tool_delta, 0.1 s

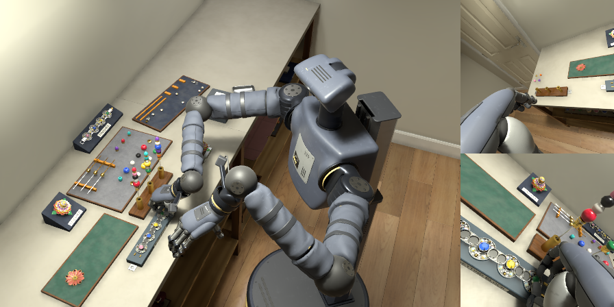R -220 1396 1152, -3 100 1, -93 -4 37, 3, tips 18 34 106, 18 58 108, 6 44 64, -10 42 58, -22 41 52. L -73 1046 782, 0 100 0, 96 0 28, 96, tips 15 12 123, 21 -106 124, 4 -106 125, -13 -107 122, -28 -104 102. Base. Camera 1420, 1 69 72, 100 -1 0

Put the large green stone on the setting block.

R500500502500500500497t500503498i501496498m500500500r500500500l501500500 L500500500 B500500500
